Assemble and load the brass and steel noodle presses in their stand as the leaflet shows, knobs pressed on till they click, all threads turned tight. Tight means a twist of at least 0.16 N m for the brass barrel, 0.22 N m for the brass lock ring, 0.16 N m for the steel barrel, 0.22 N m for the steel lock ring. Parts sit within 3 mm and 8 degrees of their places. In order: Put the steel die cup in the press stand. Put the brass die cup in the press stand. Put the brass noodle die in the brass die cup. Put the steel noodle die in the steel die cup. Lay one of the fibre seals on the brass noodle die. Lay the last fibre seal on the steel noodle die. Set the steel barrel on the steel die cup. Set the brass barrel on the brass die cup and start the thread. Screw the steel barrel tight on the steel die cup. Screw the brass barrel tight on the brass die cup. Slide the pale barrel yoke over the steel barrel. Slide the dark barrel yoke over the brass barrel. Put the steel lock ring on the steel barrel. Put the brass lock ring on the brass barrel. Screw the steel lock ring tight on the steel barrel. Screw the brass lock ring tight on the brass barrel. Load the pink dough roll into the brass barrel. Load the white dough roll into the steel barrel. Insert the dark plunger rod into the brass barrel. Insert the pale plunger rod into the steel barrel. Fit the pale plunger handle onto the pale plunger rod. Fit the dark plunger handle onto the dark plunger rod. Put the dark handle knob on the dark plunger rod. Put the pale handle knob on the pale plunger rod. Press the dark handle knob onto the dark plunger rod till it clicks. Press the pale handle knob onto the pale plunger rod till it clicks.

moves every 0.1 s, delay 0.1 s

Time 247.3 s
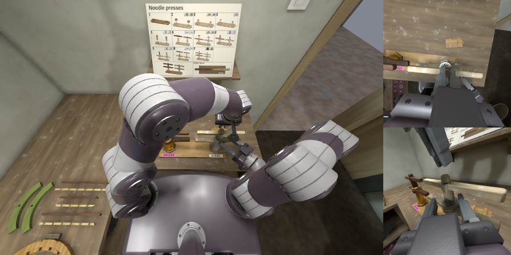C556 R544646327429504570570500571052e593577291 L539627336502595531600500494012e489539283 E500557

R486501515 L499506500
R488500511
R491499507 L499501499
R495499503
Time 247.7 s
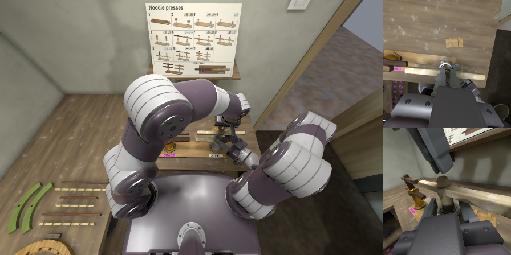C556 R539647334429504570570500571052e586578298 L539630336502595531600500494012e490539283 E500557

hold
hold
R499499499500500500467
hold
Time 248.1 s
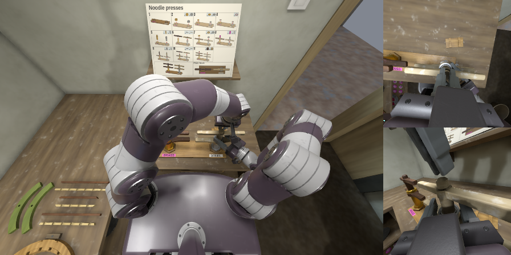C556 R538647335429504570570500571052e585578300 L539630336502595531600500494012e490540284 E500557

hold
hold
hold
R499498499 L499502499
L499504499
